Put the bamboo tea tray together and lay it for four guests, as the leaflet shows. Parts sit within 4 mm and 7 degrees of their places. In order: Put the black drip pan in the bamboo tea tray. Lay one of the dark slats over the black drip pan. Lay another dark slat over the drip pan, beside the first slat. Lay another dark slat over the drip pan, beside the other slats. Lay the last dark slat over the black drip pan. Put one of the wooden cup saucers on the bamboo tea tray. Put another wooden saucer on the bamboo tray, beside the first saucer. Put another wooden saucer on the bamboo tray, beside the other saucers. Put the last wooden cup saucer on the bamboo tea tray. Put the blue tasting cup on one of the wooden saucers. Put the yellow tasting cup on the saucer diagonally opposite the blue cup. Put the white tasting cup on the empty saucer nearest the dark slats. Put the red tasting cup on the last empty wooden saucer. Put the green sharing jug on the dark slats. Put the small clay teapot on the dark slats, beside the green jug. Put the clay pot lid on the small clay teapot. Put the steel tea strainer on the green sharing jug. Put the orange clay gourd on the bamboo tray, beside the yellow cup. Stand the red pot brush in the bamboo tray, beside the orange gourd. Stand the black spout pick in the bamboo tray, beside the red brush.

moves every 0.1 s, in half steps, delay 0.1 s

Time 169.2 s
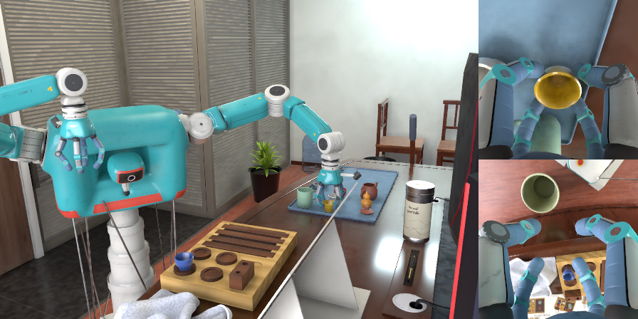C515 R399569508500600500598500521051t500468623i532500623m500532623r468500623e336535476 L575631585500600500542500409043t500528623i528500623m500471623r472500623e535549638

Lm500519492
Li483500493
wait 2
L499484506
L495472505
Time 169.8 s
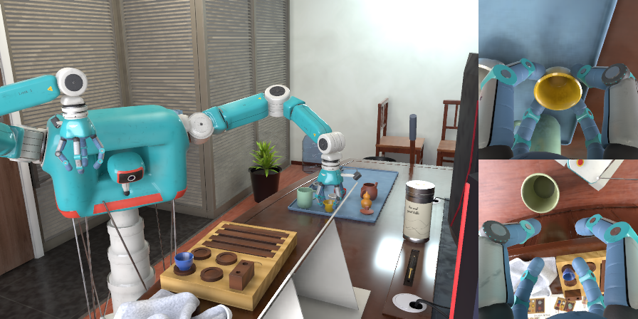C515 R399569508500600500598500521051t500468623i532500623m500532623r468500623e336535476 L575631585500600500542500409040t500526622i526500622m500473622r474500622e535549638

L480466488500502500500
L464468464
L448476443
L437482426
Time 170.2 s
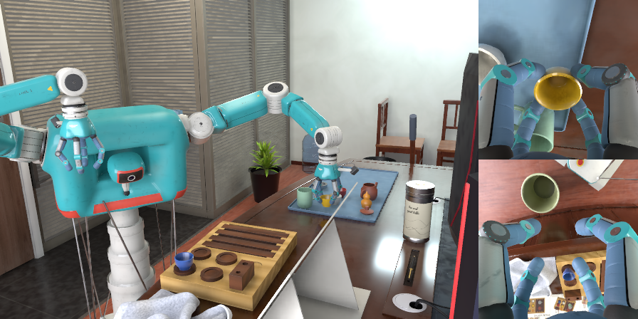C515 R399569508500600500598500521051t500468623i532500623m500532623r468500623e336534476 L569625580501600500541500409040t500526622i526500622m500473622r474500622e535547638

L432484423500502500500
L432484423
L432484423
L432486423500502502500
